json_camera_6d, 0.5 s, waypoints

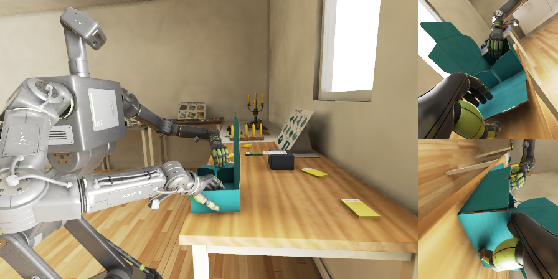R 24 210 690, 66 71 25, -3 -30 95, 5, tips 19 41 124, 21 61 125, 4 62 125, -12 62 122, -27 64 109. L 38 129 1052, 10 95 -30, -8 30 95, 41, tips 15 -19 124, 21 -75 125, 4 -75 125, -13 -76 121, -28 -78 109. Base. Camera 360, -4 -98 -18
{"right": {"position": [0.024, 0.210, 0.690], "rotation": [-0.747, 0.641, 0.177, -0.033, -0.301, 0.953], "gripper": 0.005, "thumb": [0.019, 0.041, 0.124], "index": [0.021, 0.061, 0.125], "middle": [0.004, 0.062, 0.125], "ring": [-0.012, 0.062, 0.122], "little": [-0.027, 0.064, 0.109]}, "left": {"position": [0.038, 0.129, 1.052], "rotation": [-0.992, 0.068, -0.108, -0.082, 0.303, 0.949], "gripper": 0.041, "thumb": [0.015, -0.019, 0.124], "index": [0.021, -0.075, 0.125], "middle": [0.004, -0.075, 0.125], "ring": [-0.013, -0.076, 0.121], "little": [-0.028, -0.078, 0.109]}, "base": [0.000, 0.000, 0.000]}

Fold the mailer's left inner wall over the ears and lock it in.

{"right": {"position": [0.024, 0.220, 0.691], "rotation": [-0.721, 0.671, 0.175, -0.038, -0.289, 0.957], "gripper": 0.000, "thumb": [0.017, 0.053, 0.119], "index": [0.020, 0.056, 0.123], "middle": [0.004, 0.059, 0.124], "ring": [-0.012, 0.058, 0.121], "little": [-0.027, 0.063, 0.109]}, "left": {"position": [0.035, 0.098, 1.022], "rotation": [-0.993, 0.063, -0.100, -0.080, 0.260, 0.962], "gripper": 0.041, "thumb": [0.016, -0.019, 0.124], "index": [0.021, -0.075, 0.125], "middle": [0.004, -0.075, 0.125], "ring": [-0.013, -0.076, 0.121], "little": [-0.028, -0.078, 0.109]}, "base": [0.000, 0.000, 0.000]}
